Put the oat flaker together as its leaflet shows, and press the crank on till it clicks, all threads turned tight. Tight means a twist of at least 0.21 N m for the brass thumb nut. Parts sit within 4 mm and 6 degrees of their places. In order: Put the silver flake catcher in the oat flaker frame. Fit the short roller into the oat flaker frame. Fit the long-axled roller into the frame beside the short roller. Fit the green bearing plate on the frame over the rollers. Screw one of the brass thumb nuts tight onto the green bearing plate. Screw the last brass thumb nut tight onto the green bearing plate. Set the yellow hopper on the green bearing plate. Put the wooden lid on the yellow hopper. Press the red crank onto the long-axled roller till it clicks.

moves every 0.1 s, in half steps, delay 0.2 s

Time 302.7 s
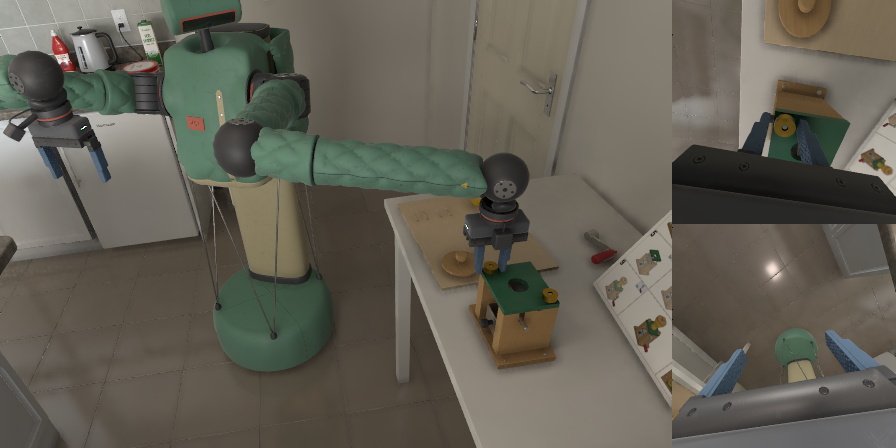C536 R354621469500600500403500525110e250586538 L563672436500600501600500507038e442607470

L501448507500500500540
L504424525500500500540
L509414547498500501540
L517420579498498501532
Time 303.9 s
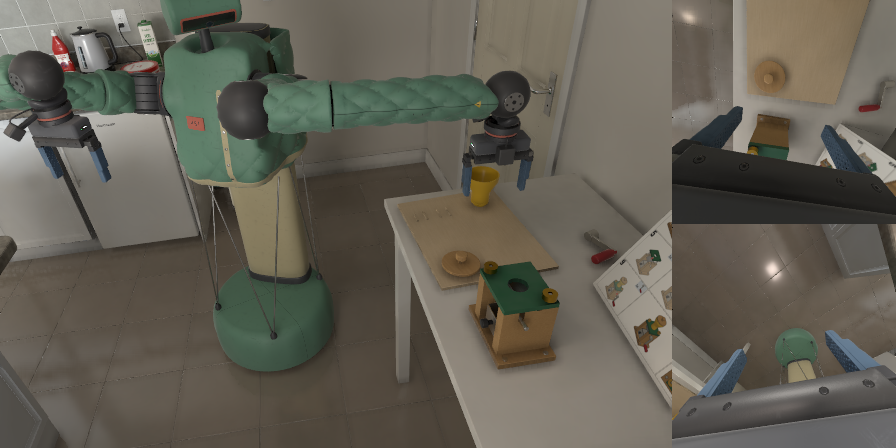C536 R354621469500600500403500525110e250586538 L573649477500600500600500508110e448589475

L524526624
L526532625
L526536623
L525540621500498500500
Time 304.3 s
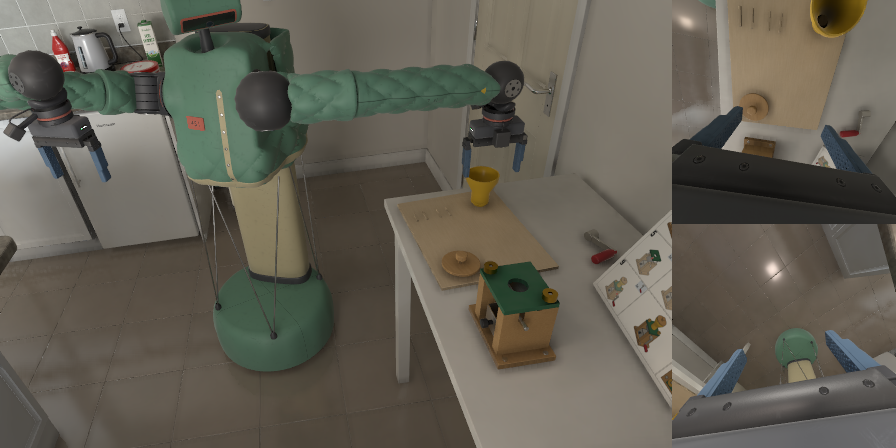C536 R354621469500600500403500525110e250586538 L579654503500600500600500509110e458586476

L522544621
L519548610
L517550604e564526503
L511540578e547526501
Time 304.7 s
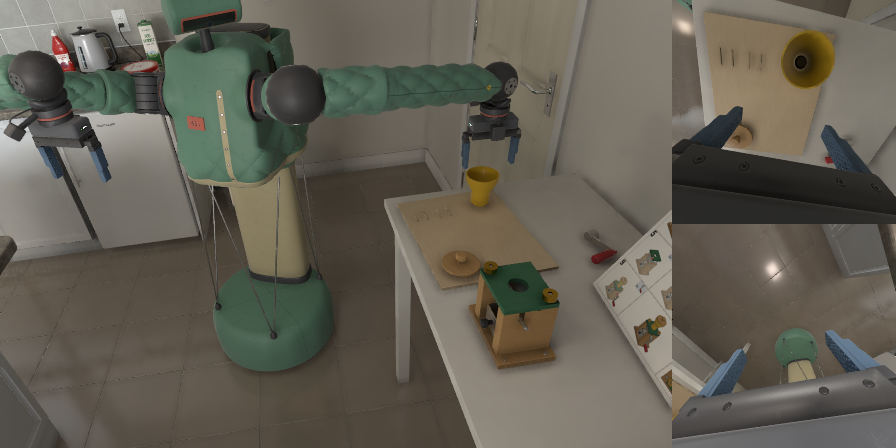C536 R354621469500600500403500525110e250586538 L584663529500600499600500509110e473586478

L505528552e528518500
L501510524
L499500511
hold
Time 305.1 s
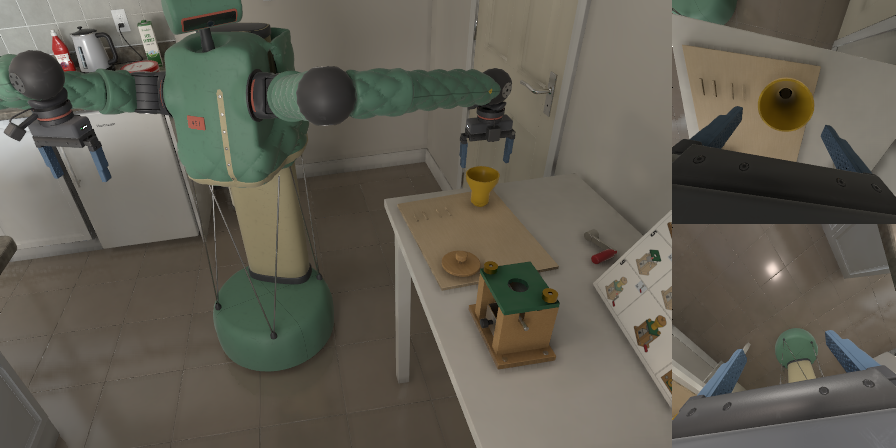C536 R354621469500600500403500525110e249586538 L587673545500600499600501509110e486588480

hold
hold
hold
L500498503
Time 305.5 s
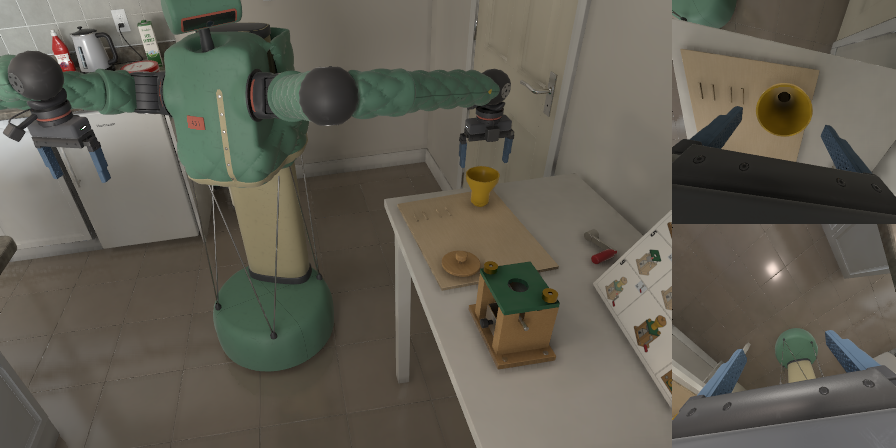C536 R354621469500600500403500525110e249586538 L587673547500600500600500510110e487588480

L500498503
hold
L498498501
hold
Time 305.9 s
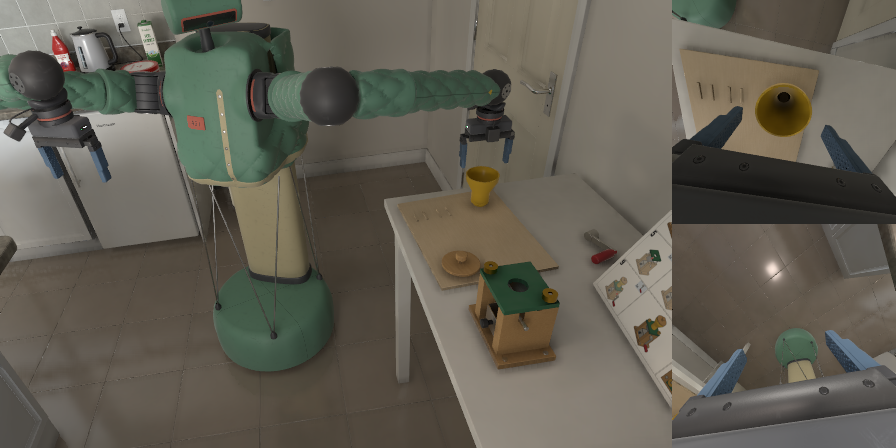C536 R354621469500600500403500525110e249586538 L588673547500600500600500510110e487588480

hold
L500510503
L498526501
L498536501
L498540501
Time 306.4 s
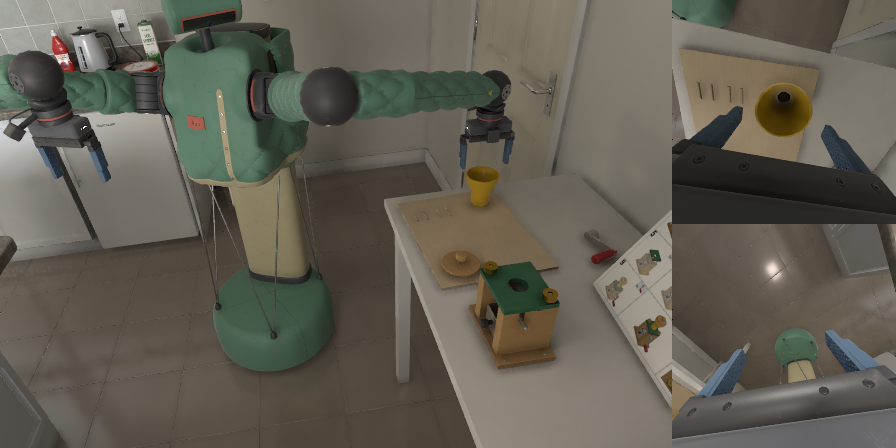C536 R354621469500600500403500525110e249586538 L588675546500600500600500510110e487589480

L498534504500498497500
L497526502
L497512502500500500500
hold
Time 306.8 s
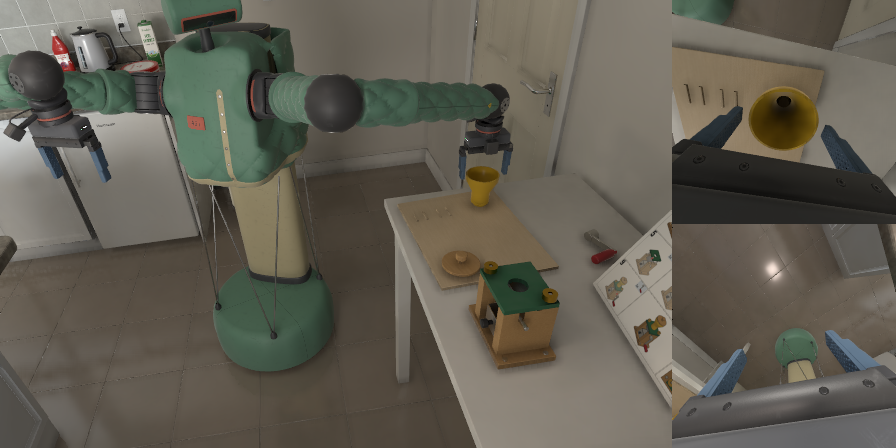C536 R354621469500600500403500525110e249586538 L588683546500600500599500510110e489592480

hold
L500496503500500500476
hold
L500498503
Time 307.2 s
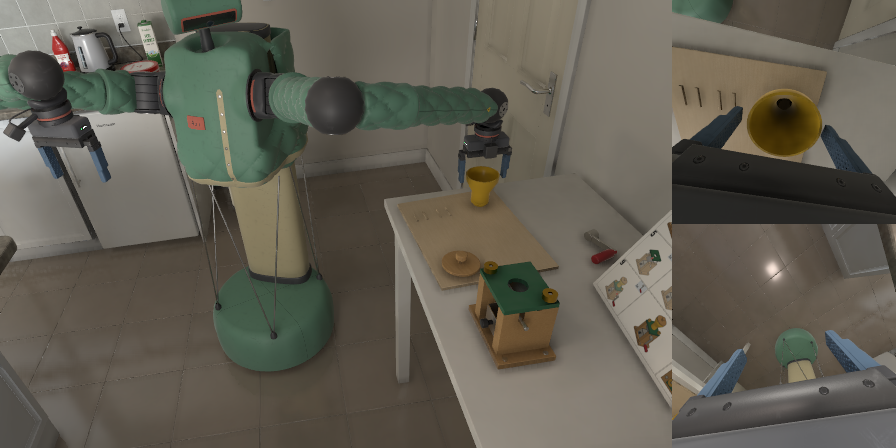C536 R354621469500600500403500525110e249586538 L587685546500600500599500510110e489593479

hold
hold
hold
L500474503
L500448500
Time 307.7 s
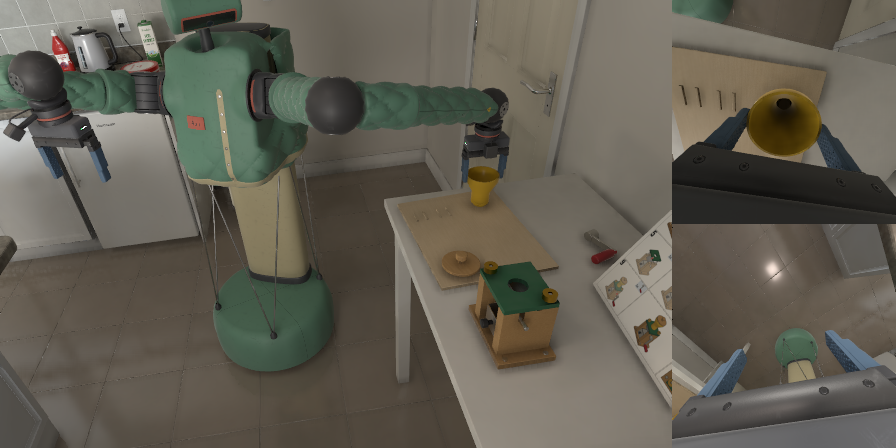C536 R354621469500600500403500525110e249586538 L587685546500600500599500510091e489593479

L499424486
L495410465
L493406439
L492410417
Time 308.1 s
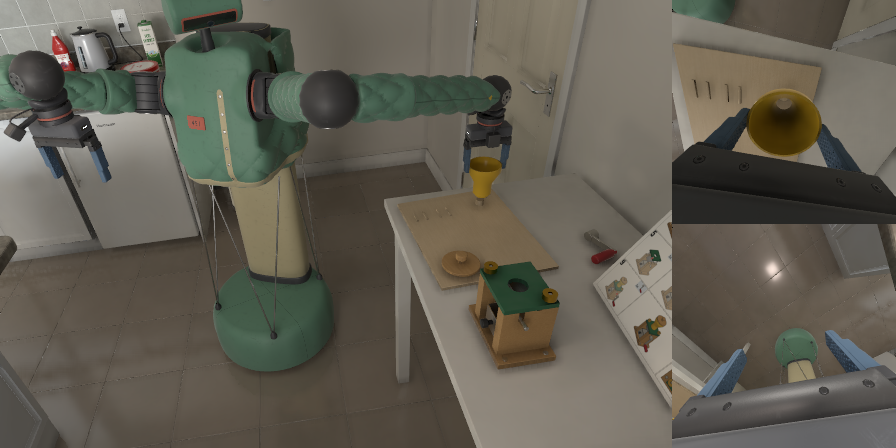C536 R354621469500600500403500525110e249586538 L588674544500600500599500510091e487590480

L490420401
L489428393e430504486
L489438393
L490444391
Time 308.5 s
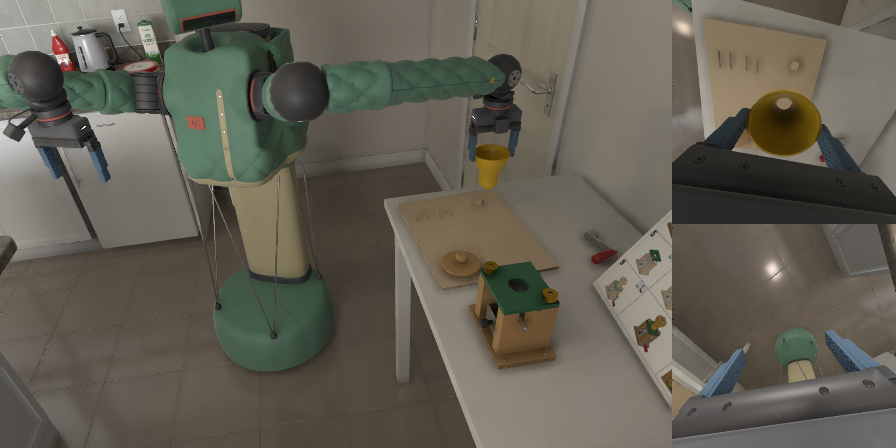C536 R354621469500600500403500525110e249586538 L586656525500600501599500510091e473585479

L487450388
L486456386
L485462382
L485466379
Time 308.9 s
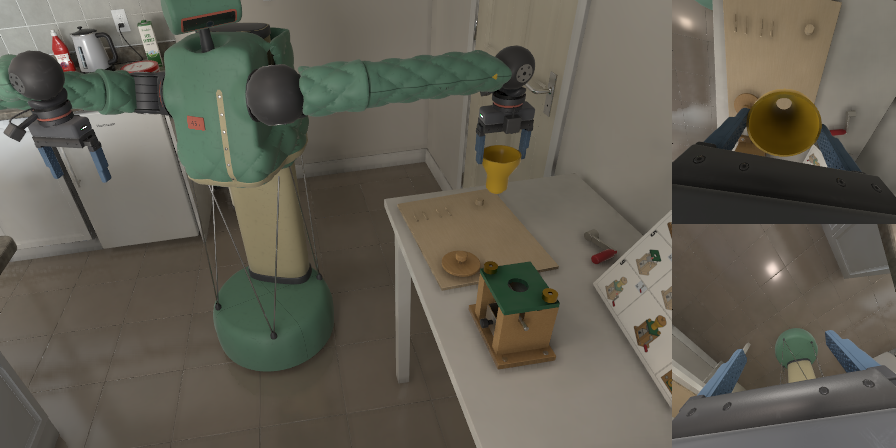C536 R354621469500600500403500525110e250586538 L584646501500600501599500510091e462584477

L485474382
L485480379
L485490379
L484498377
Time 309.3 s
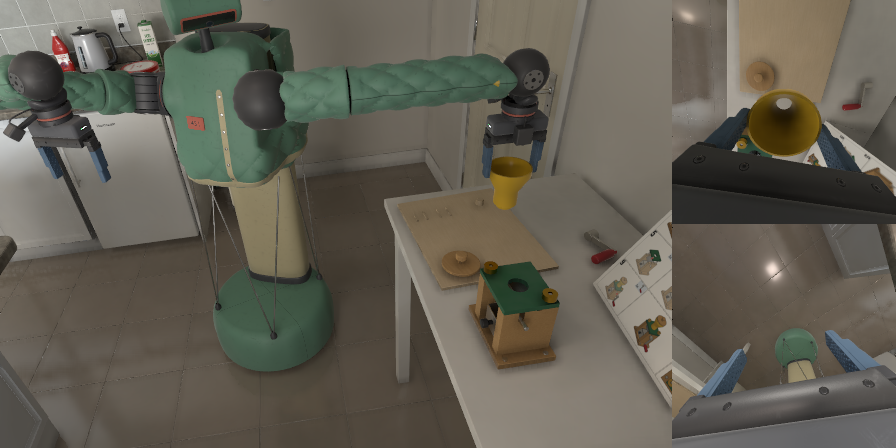C536 R354621469500600500403500525110e250586538 L580640474500600501599500510091e456586476

L484508377
L484516380
L486528386
L488534395
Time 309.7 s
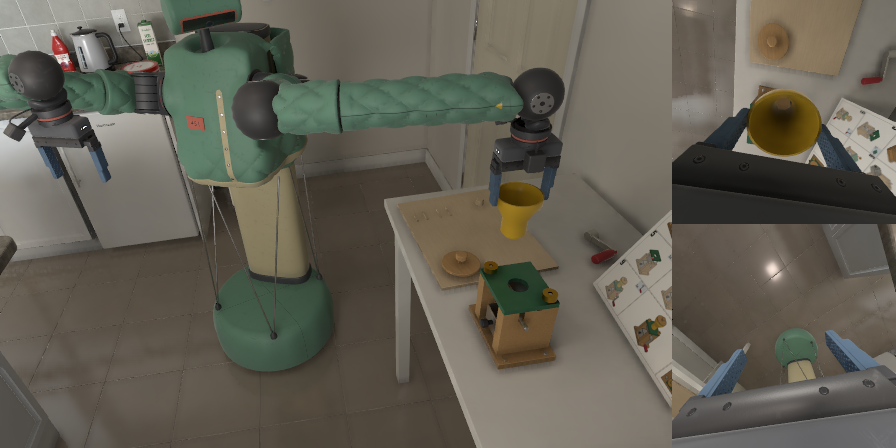C536 R354621469500600500403500525110e250586538 L578640450500600501599500510091e455590475

L491530421
L493520452
L497508480
L498498497
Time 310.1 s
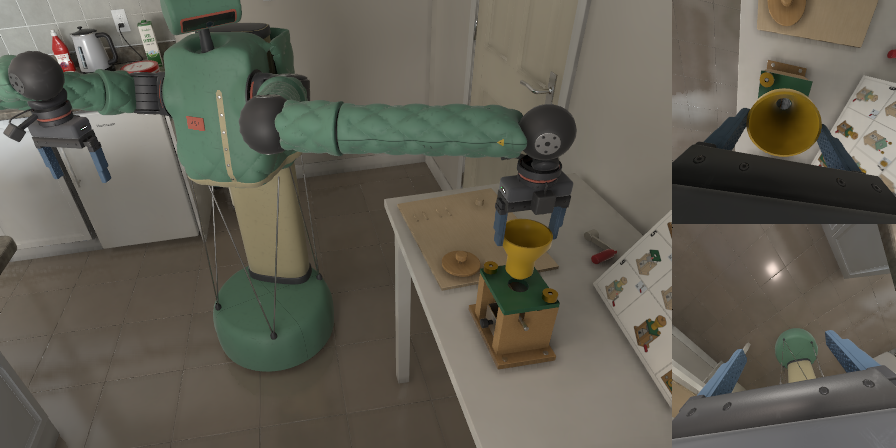C536 R354622469500600500403500525110e250586538 L575648427500600501599500510091e457597473

hold
hold
L497502502501500492500
L494508502500500484500
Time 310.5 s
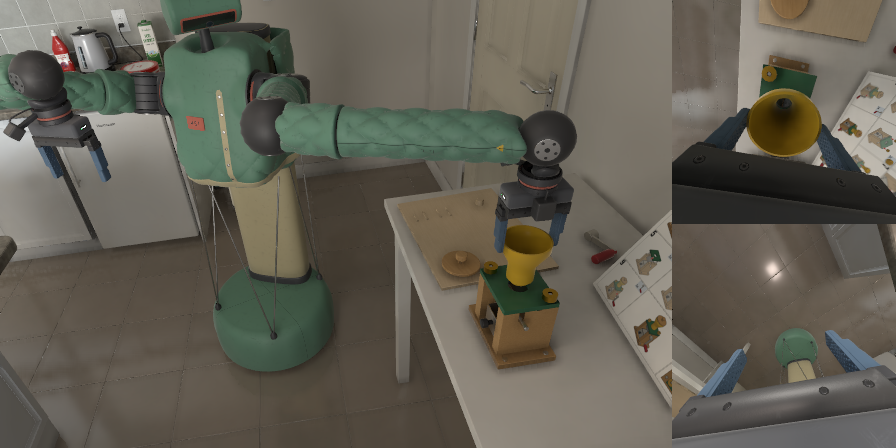C536 R354621469500600500403500525110e249586538 L575649425500600500599500510091e458598472

L488510502502500480500
L489508506502500483500
L492506503501500489500
L498506504
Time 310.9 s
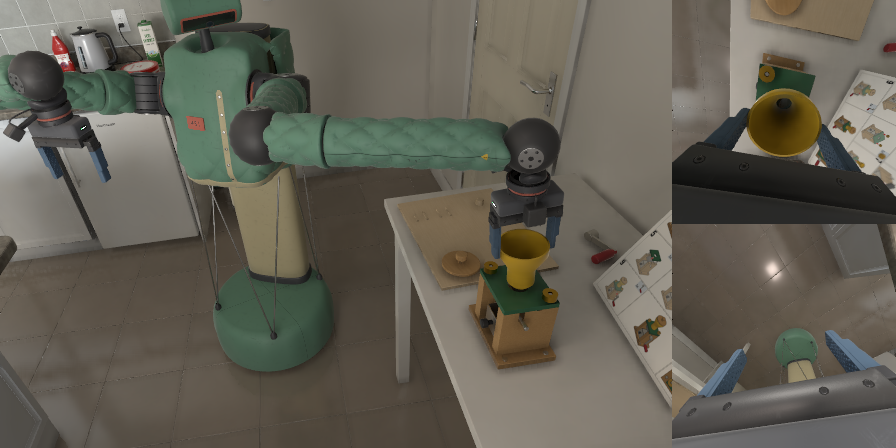C536 R354621469500600500403500525110e249586538 L573652425511599501599489510091e451602471

L498504501
L497500502
L491498502
L491500502
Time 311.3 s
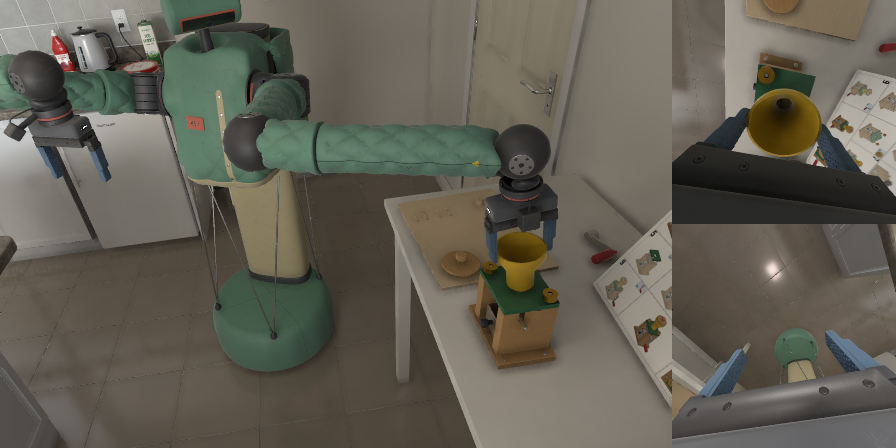C536 R354621469500600500403500525110e250586538 L573653425514599502598486510091e448605470

L497500502499500506500
L505500503499500511500
L511500504497500515500
L511500504497500515500
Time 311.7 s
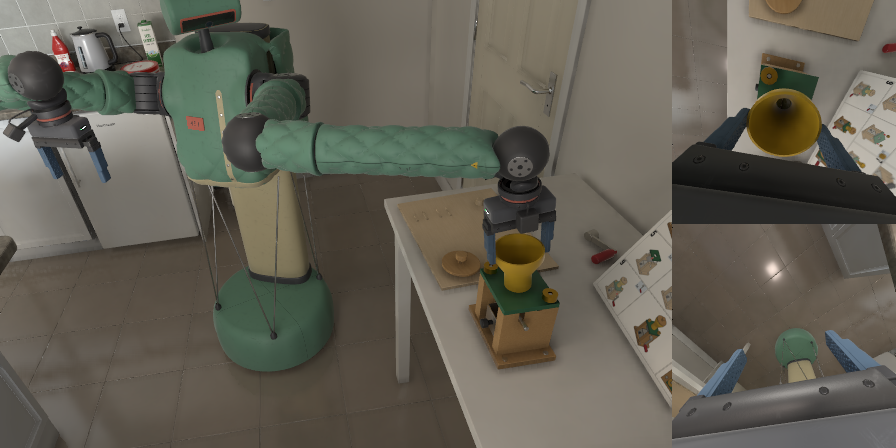C536 R354622469500600500403500525110e250586538 L572654425513599502599487510091e448605470

L509500505499500511500
L505500503499500508500
hold
hold
